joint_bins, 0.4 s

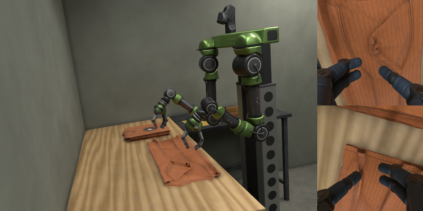R joints 18 -5 137 22 -86 155, 457 -295 117, 17 -1 -98, -96 -24 -17, 29, tips 0 -24 146, 12 22 147, -12 22 147. L joints 1 -11 143 15 -84 162, 428 197 118, 17 -2 -99, 92 -36 17, 28, tips 0 23 145, 12 -22 146, -12 -22 146. Torso joints 561. Base. Camera 958 1497 646, -27 -94 -20, -95 30 -12

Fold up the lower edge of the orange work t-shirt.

128 128 128 128 128 128 58 128 128 128 128 128 128 128 128 128 126 139 118 124 121 132 56 128 128 128 128 128 128 128 128 128 128 128 128 128
